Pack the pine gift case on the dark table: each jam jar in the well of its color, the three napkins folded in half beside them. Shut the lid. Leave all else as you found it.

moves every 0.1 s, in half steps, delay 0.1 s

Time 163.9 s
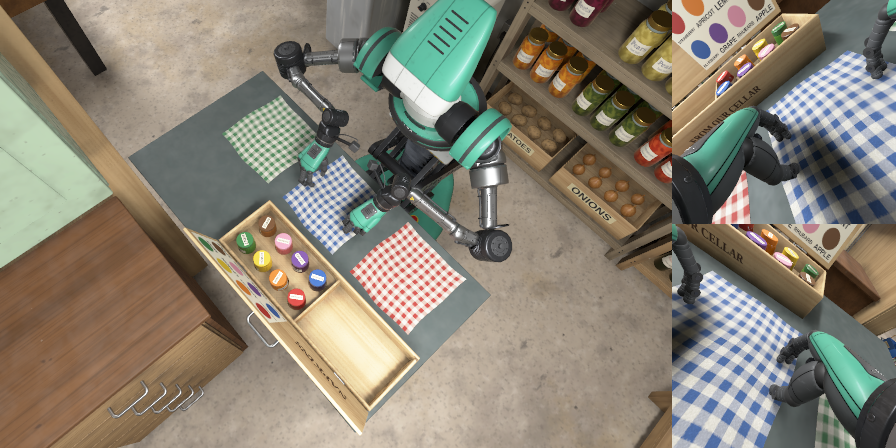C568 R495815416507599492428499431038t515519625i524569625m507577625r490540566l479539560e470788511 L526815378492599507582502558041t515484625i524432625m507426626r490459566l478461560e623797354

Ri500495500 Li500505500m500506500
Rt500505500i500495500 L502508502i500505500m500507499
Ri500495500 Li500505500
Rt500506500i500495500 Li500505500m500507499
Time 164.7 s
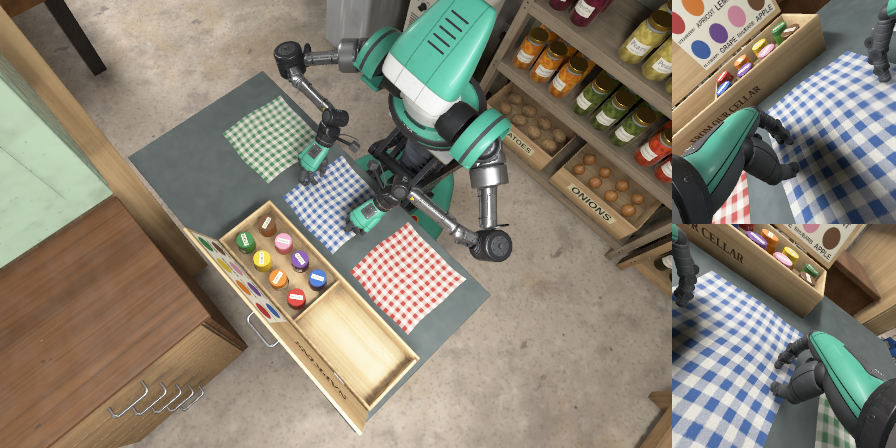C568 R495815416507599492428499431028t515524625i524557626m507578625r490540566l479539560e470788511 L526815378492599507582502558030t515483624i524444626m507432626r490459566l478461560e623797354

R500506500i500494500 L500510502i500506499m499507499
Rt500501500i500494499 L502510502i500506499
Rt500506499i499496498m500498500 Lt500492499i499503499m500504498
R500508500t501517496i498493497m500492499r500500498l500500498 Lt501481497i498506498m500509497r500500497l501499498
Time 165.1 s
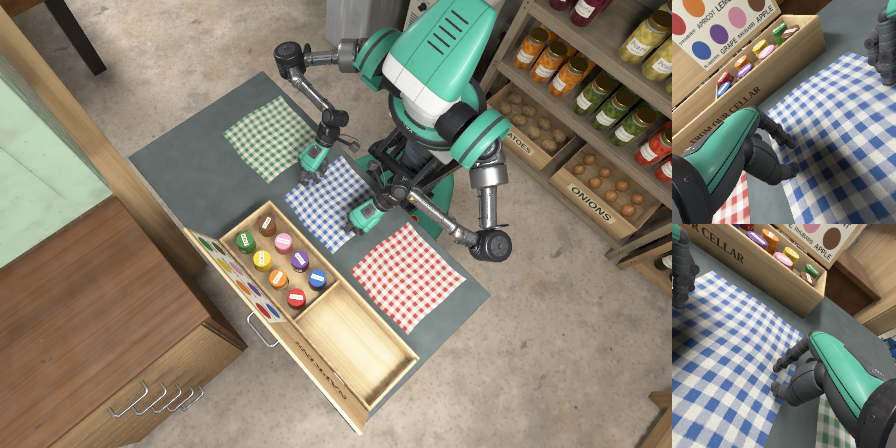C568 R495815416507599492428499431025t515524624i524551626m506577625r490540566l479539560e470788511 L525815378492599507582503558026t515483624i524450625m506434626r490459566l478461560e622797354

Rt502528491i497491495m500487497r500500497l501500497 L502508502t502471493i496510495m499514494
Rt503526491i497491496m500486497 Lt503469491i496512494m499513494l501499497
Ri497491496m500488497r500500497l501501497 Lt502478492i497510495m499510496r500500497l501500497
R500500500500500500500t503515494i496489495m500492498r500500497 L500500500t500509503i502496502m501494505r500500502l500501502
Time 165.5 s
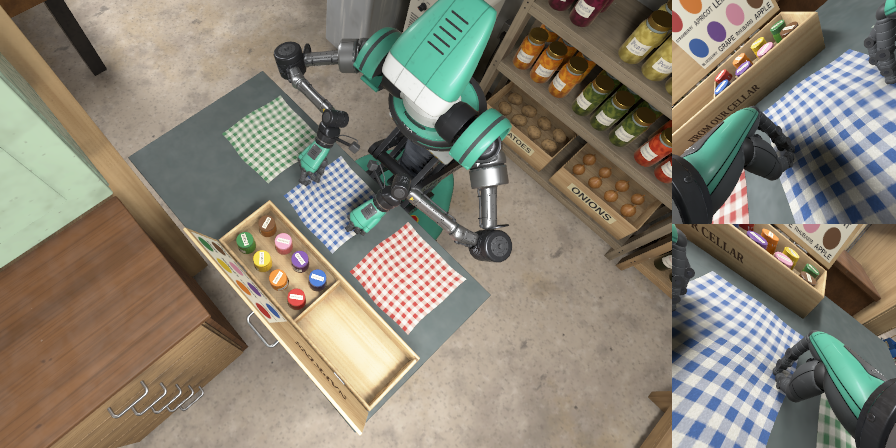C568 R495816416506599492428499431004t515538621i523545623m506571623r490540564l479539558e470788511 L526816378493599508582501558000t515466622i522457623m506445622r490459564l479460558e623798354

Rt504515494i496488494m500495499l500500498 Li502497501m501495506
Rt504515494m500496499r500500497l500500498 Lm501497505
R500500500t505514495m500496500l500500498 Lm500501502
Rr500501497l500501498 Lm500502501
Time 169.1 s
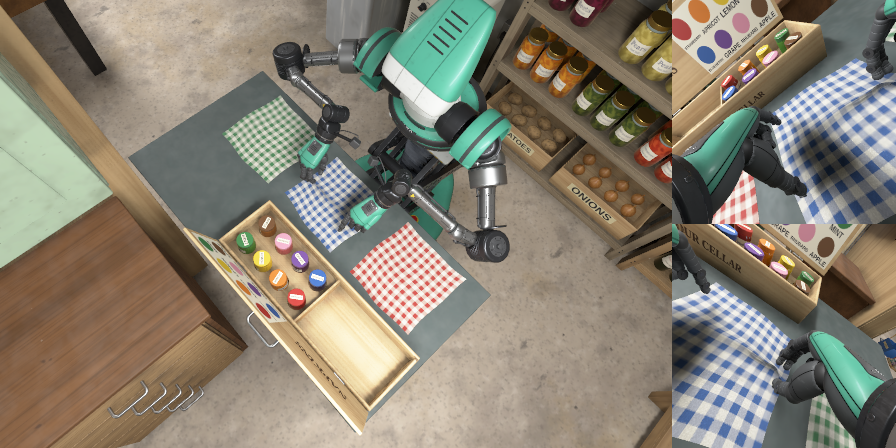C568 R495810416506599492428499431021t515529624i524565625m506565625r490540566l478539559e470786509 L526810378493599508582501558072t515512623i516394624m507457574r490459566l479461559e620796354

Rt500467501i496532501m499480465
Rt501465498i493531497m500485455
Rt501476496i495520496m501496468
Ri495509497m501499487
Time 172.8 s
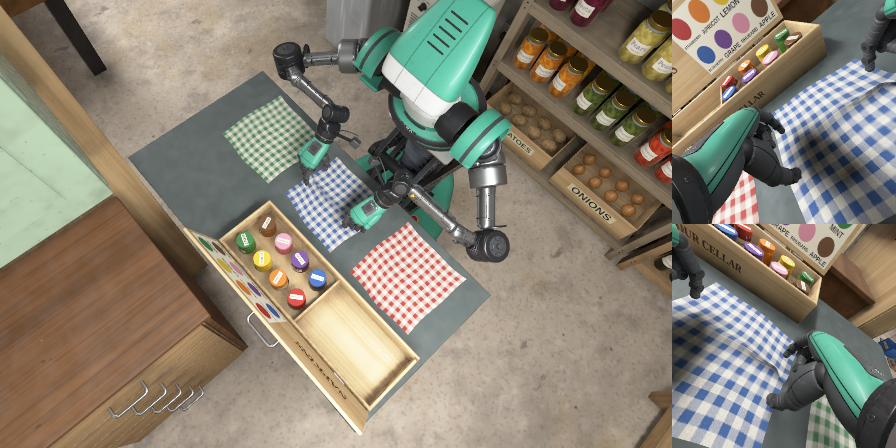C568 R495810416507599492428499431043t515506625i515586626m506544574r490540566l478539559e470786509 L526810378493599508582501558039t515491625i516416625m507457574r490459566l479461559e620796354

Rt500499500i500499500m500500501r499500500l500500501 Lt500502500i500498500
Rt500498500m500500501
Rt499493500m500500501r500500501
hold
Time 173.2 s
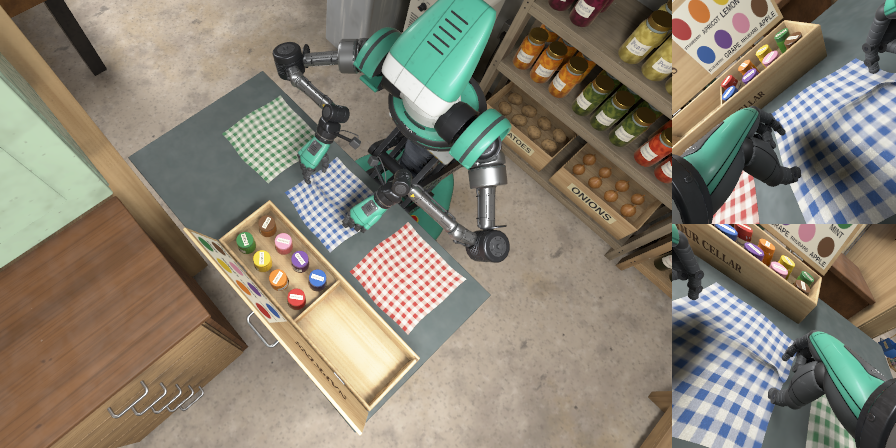C568 R495810416507599492428499431032t515514625i515578625m506544574r490540565l478539559e470786509 L526810378493599508582501558038t515490625i516418625m506457574r490459566l479461559e620796354

Rt500499500l501500500
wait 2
R500504500 L502504500
R500514500498502498500 L502512500502498502500
R500520500496504498500 L502520500504494502500
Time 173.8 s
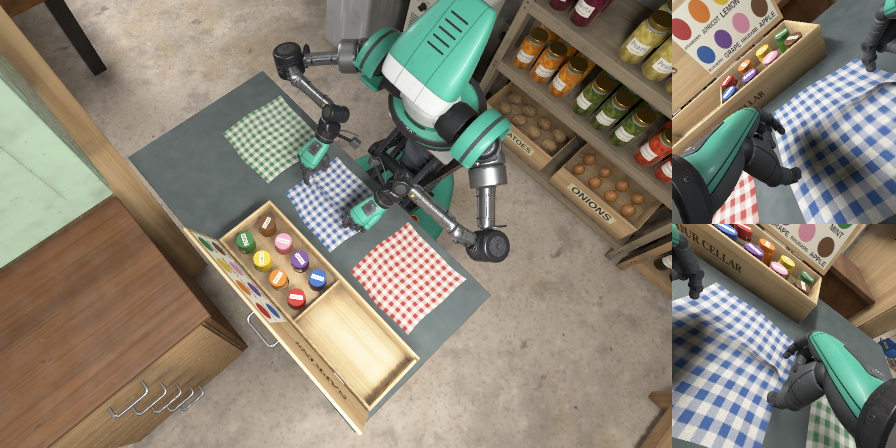C568 R495810416506599492428499431040t515509625i515584625m506544574r490540566l479539560e470787509 L526810378493599508582501558040t515491625i516416625m506457574r490459566l479461559e620796354

R500522500496506498500 L502520500504494502500
R500516500496504498500 L502516500502496502500
L500508500
R500502502
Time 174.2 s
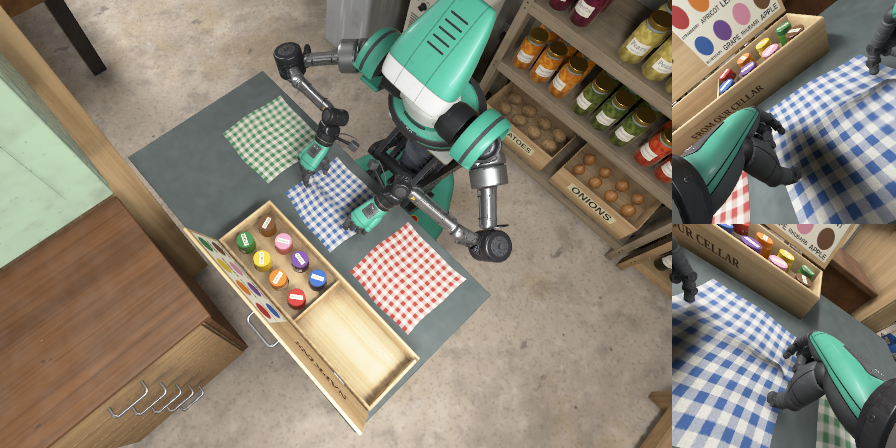C568 R495814416508599489425499433040t515509625i515584625m506544574r490540566l479539560e470789511 L526814378491599510579501561040t515491625i516416625m506457574r490459566l479461559e623798354

hold
hold
R502500500
R502504500 L500502500
R500506500 L500506500
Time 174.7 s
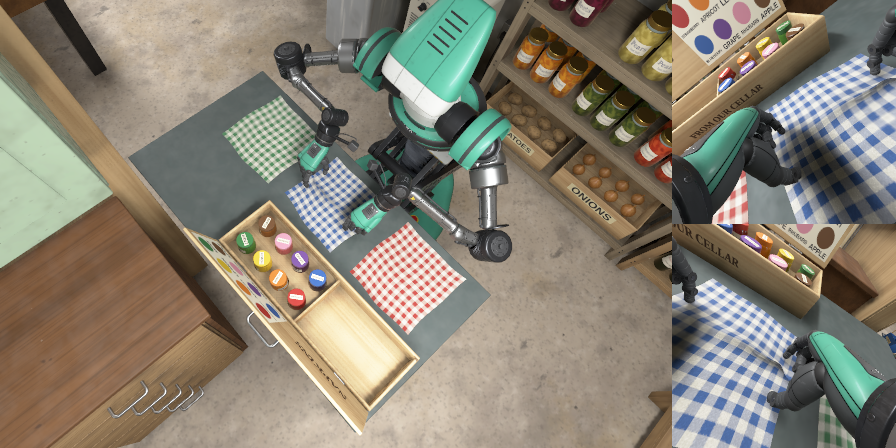C568 R495814416508599489425499433040t515509625i515584625m506544574r490540566l479539560e470789511 L526814378491599510579501561040t515491625i516416625m506457574r490459566l479461559e623798355

R500506500 L502508500
R500506500 L502508500
R500510500 Li499499500
L500508500t499500500
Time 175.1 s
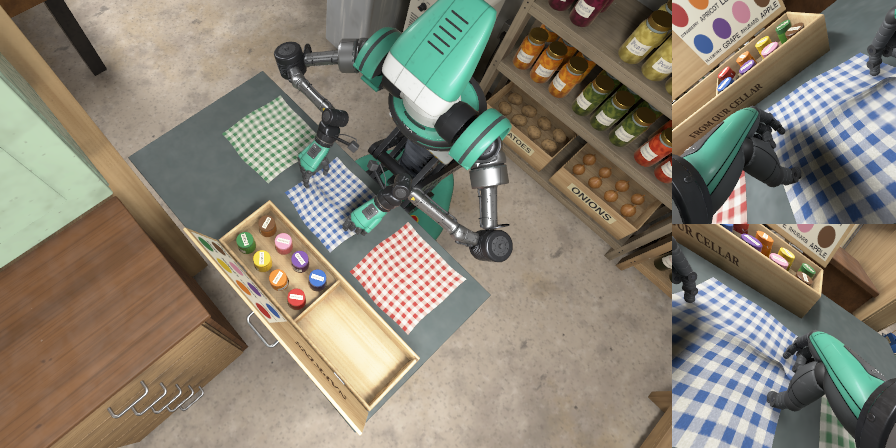C568 R495815416508599489425499433039t515509625i515584625m506544574r490540566l479539560e471789512 L526815378490599510579502561039t515491625i516416625m506457574r490459566l479461559e623798355

R500508500
R500506500
hold
L500506500
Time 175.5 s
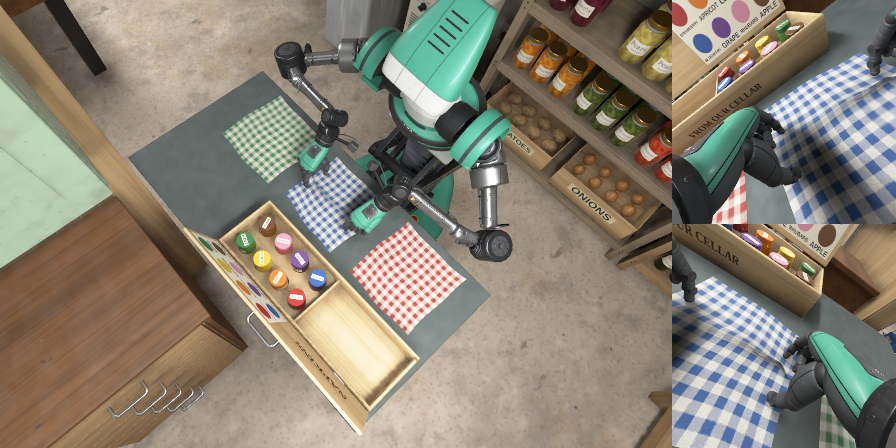C568 R495815416509599489425499433039t515509624i515584625m506544574r490540566l479539560e471789512 L526815378491599510579501561039t515491624i515415625m506457574r490459566l479461559e623798355

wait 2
R500506500500500500500
R500508498502500498500t499500500 L500508500502500500500
R500508498502500498500 L500508500502500498500
R500506498 L500506498
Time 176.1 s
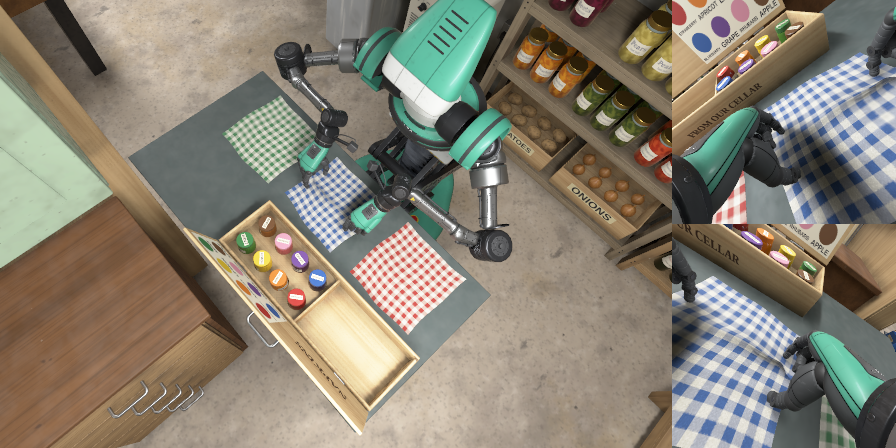C568 R495815416510599490425500433039t515509624i515584625m506544574r490540566l479539560e471789511 L526815378491599511579501561039t515490624i515415625m506457574r490459566l479461559e623798355

Lt499501500
Rt499499500
R500506500 L500506500t499501499
Ri500501500
L500508500
Li501500500
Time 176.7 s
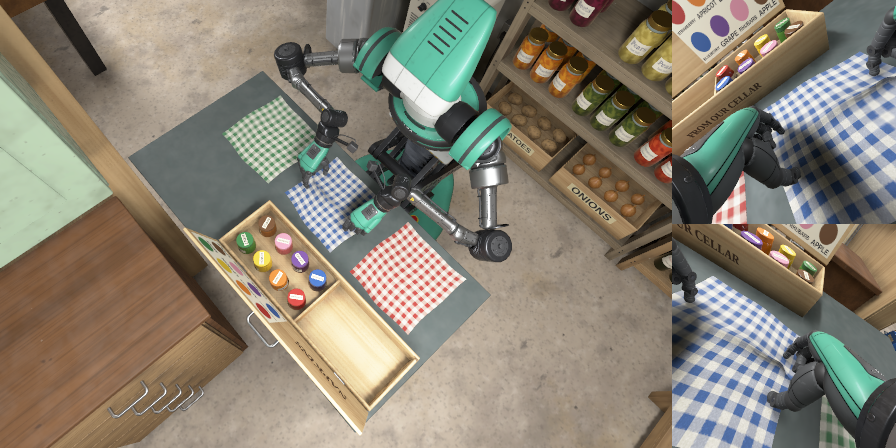C568 R495815416510599490425501434039t515509624i515584625m506544574r490540566l479539560e471789511 L526815378492599511579500561040t515491624i515415625m506457574r490459566l479461559e623798355

Ri501501500
Lt500501501
Rt500499500
Rt500504500i500495500 Lt500495501i500505500
Rt500510500i500490500 L500506500t500489500i500510500
R500508498502500498500t500512500i500488500 Lt500488500i500512500
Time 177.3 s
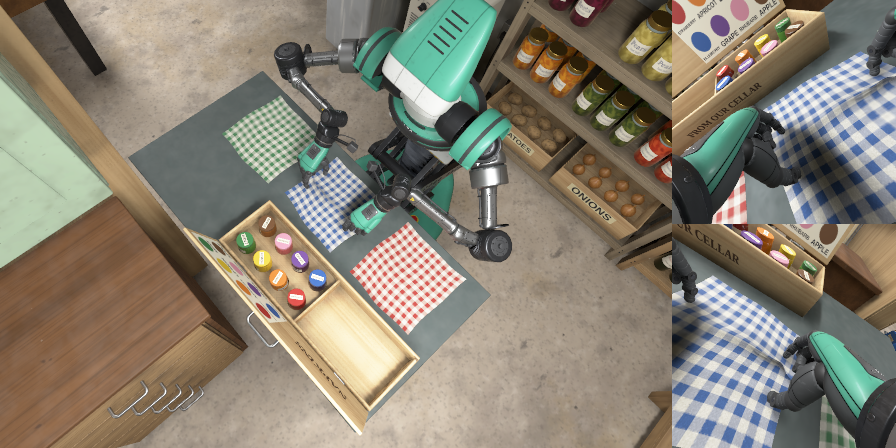C568 R495815416510599490425501434039t515509624i515584625m506544574r490540566l479539560e471789511 L526815378492599511579500561039t515491624i515416625m506457574r490459566l479461559e623798355

Ri500488500 Lt500494500i500512500
R498506500t500510500i500501500 L498506498t500492499m501500499
Rt500506499i501489499m500500499r500500499l500500499 Lt501479496i502518496m501500497r500500497l500499498
R500508502t501516496i502478496m500500497r500500497l500500497 L500506500t502468493i503528492l501500497
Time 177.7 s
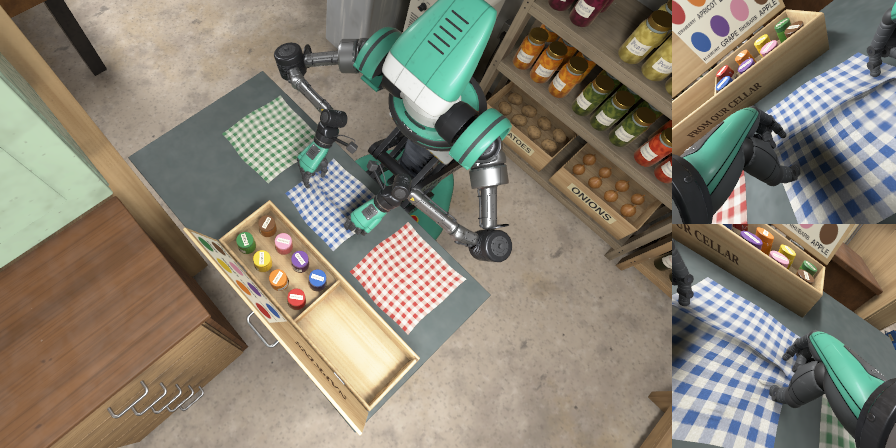C568 R495815415510599490425501434028t515518625i515580626m506544574r490540566l479539560e471789511 L526815378492599511579500561032t515487625i515424626m506457574r490459566l479461559e623798355

Rt502526493i504467492 Lt502472493i503528491m500500497
R502506502t502524493i503470492m500500497r500500497 Li502516495m500500497r500500497l501499497
Rt501516495i502481494m500500497r500500497l501501497 L500502500t498517505i497481506m500500502r499500502l500500502
Rt500506499i500494499m500500497r500500497 L500502500t498521505i497477506m500500502
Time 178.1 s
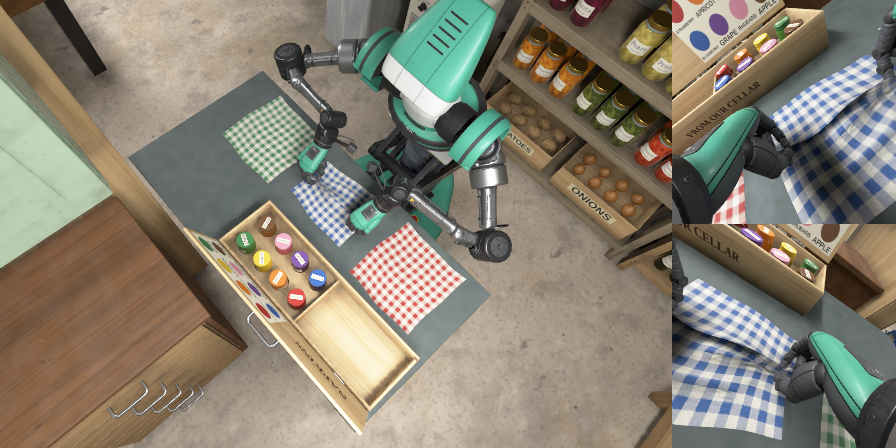C568 R494816416511599491425502434000t516539620i518555621m506544571r490540563l479539557e471789511 L526816378492599511579500561000t516461620i517447620m507457570r491460562l479461556e623798355

Rt501505499i501495499m500500497r500500497 L500500500t498522505i497476505m500499503r500500504l500500503
Rt501507499i501493499m500500497r500500497l500500498 Lt499520503m500500502r500500502l500500502
Rt501508498i501492498m500500497l500500498 Lt499515501i499489501
Rt501509498i501491498m500500497r500501497l500500498
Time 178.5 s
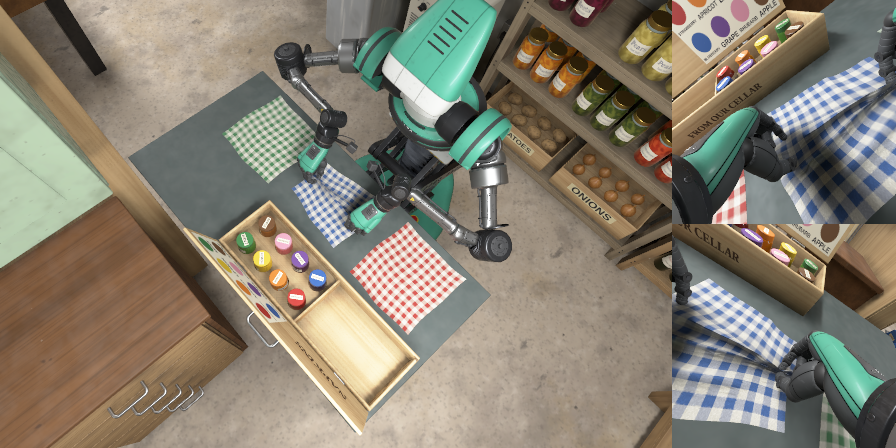C568 R495816416511599491425502434000t515539621i517555622m506544568r490540560l479540555e471789511 L526815378491599511579500561018t515475624i515429626m507456573r490460565l479461559e623798355

Rt501511497i501490497m500500497l500501498 L502506502i500496500
Rt501506499i501494499 Li500497500
Rt501504499i501497499 Lt498514500i500493500
R500504500500500500500t500490503i499511503m500500502r500500502l500500501 Lt498521499i500487499
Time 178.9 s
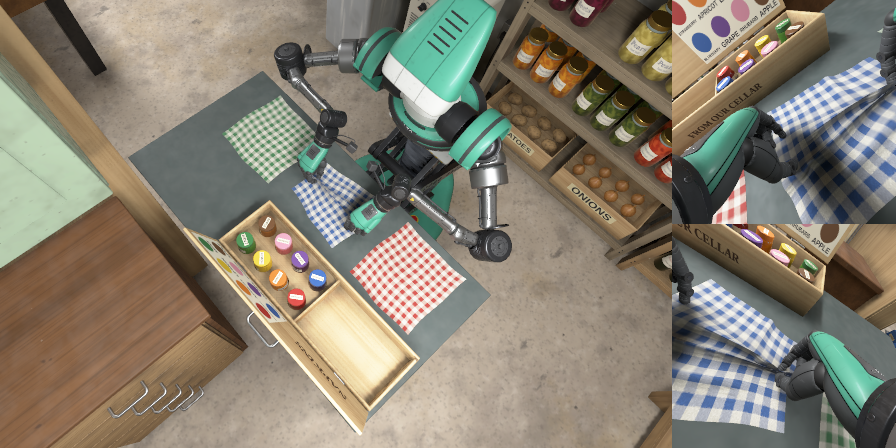C568 R495816416511599491425502434000t515538622i517554623m506544564r491541557l479541552e471789511 L526815378491599511579500561024t515479624i515424626m507457574r490460566l479461560e623798355

Rt499466504i497536505m500500504r499501505l500499503 Lt499528498i501481498
R500502500500500502500t500453501i498548502m500500509r500499505l501498507 Lt499534496i501476497
Rt500452498i499548498l500498506 Lt499527495i500490499
Rt501467493i501547490r500498503 Li500501501
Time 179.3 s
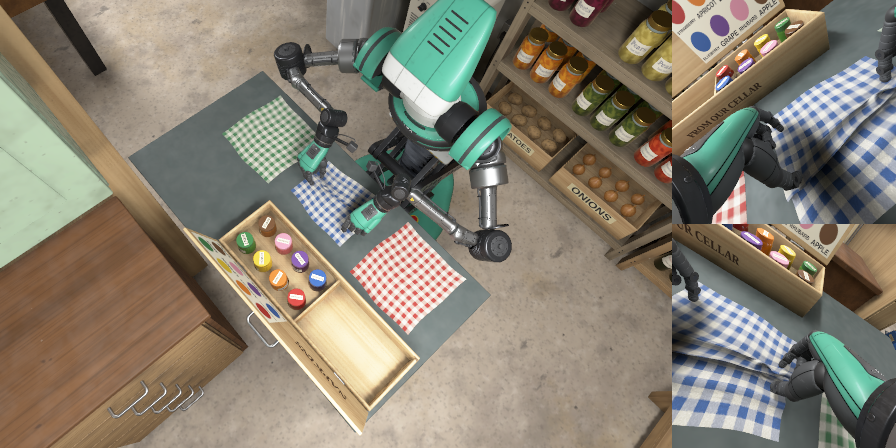C568 R495815416510599490425501433029t515513627i515570628m506544568r490541561l479540555e470789511 L526815378492599511579500561056t515503623i515406624m507457574r490460566l479461560e623798355

Rt500489497i501531488m500500503r500500502l500500502 Lt500494502i499508502
Rt499499500i501520491r500500502 Lt501480505i500516502m500500499r500500499l500500499
Ri499499500r500500502 Lt501467506i501526501m500500497r500500497l500500497
R502502500t499504501i499490504r500500502 Lt501463501i502534498l501500497
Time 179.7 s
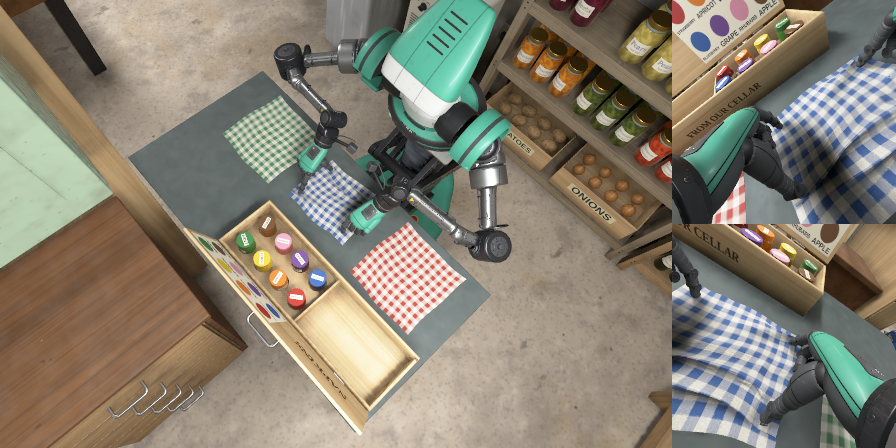C568 R494816416510599491425501434081t516484622i516617619m506543574r490540564l479539559e471789511 L526815378491599511579500561063t514509623i515405625m507457574r490460566l479461560e623798355

R500504500i499487506 Lt501467499i502528497m500500497r500500497
R498506500r500501501 Lt500473497i501515497m500500497r500500497l501499497
R498508498t500501501 Lt499510498i499474501m500500502r500500502l500500502
Ri500498501 Lt498520499i498469502m499499503r500499503
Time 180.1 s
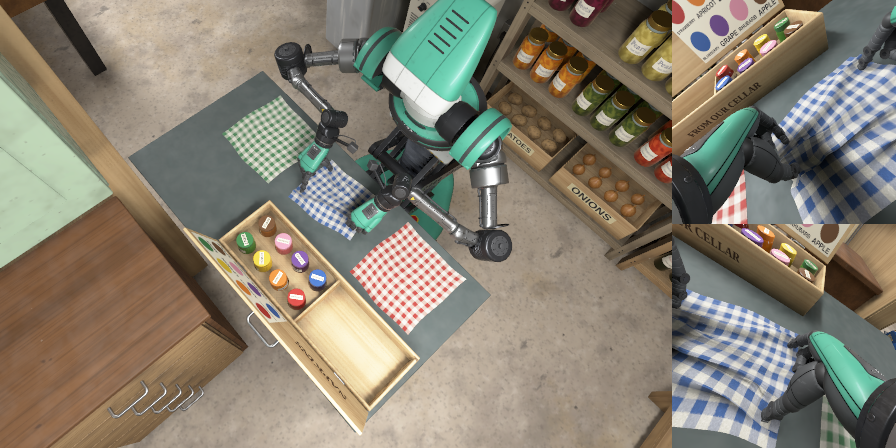C568 R495816416510599491425501434074t515487622i515608623m506543574r490540566l479539559e471789511 L527815379492599512579499561018t516481625i517439623m507457570r490460562l479461556e623798355

Lt498526499m499500505r500500504l500500503
Rt500503501 Lt498522498i499485499l500500502
R500506500 Lt499516498i500494500
R500504500 Li500498500
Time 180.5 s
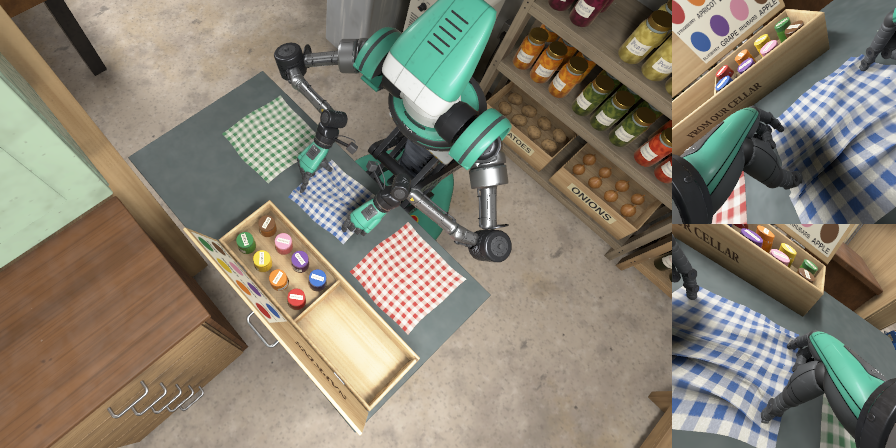C568 R494816416510599490425501434073t515487622i515606624m506543574r490540566l479539559e471790511 L526815378492599511579500561051t515500624i515409625m506457574r490460566l479461559e623798355

Lt500497501i500498500
R500506500 Lt501491502
Rt501503501i501498501 L500506498t501490502
Lt501491501
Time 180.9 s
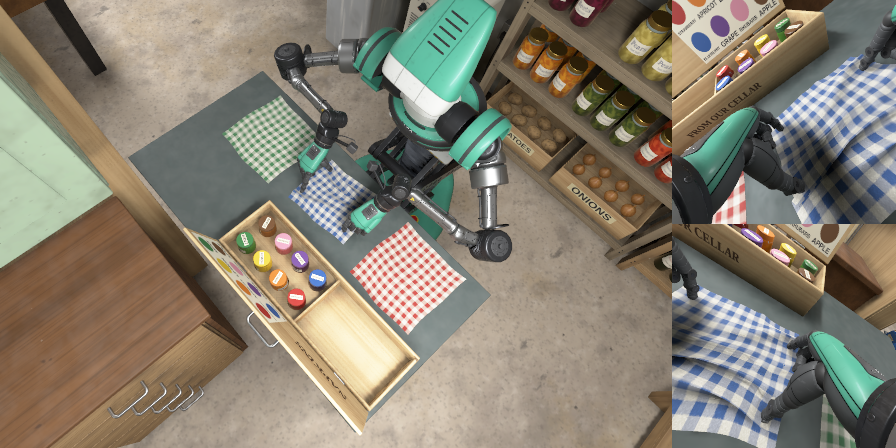C568 R495816416510599491425501434073t515487623i515606623m506543574r490540566l479539559e471790511 L526815378491599511579500561059t514507623i515409625m506457575r490460566l479461560e623798355

R500504500t501504501 Lt501491501
Rt500504501 L498504498t501490500
R500506498 Lt500490500
Ri500498501
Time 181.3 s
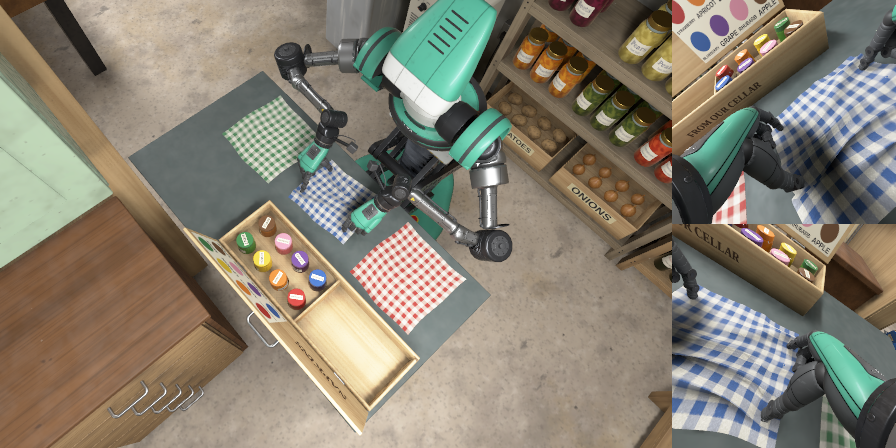C568 R495816416510599491425501434072t515487623i516606624m506543574r490540566l479539559e471790511 L526815379492599511579500561055t515503624i515408625m506457575r490460566l479461560e623798355

Lt500493500
Lt500494501i500500501
L498506498
Lt499495501
Rt500505501 L498506498
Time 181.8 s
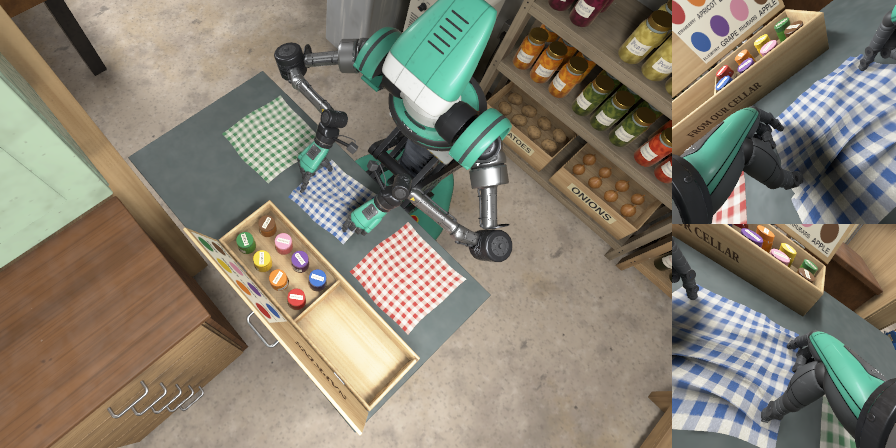C568 R495816416510599491425501434073t515487623i515606624m506543574r490540566l479539559e471790511 L526815379492599511579500561050t515497624i515408626m506457575r490460566l479461560e623798355

Lt499496501i500500499
Ri500497501
L498504498
Rt501504501 Lt499497500
hold
